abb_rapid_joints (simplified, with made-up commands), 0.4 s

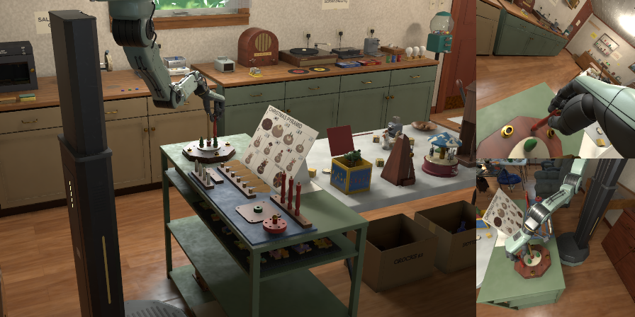R joints -46 37 57 -24 -59 36, 643 493 964, 8 0 -100, 96 26 8, 6, tips 19 44 149, 31 69 149, 7 69 150, -14 51 67. Torso joints 786. Base. Camera -529 -1707 1772, 47 79 -38, 86 -51 1
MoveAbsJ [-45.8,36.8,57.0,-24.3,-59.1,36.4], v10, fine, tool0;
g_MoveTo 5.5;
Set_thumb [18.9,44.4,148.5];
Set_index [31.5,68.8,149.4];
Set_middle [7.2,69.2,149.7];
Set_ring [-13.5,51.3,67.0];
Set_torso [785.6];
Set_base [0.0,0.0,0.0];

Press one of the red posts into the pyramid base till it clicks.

MoveAbsJ [-45.7,37.1,54.7,-24.8,-57.3,37.3], v30, fine, tool0;
g_MoveTo 0.0;
Set_thumb [20.6,61.4,142.7];
Set_index [29.7,61.5,146.9];
Set_middle [7.1,59.4,145.6];
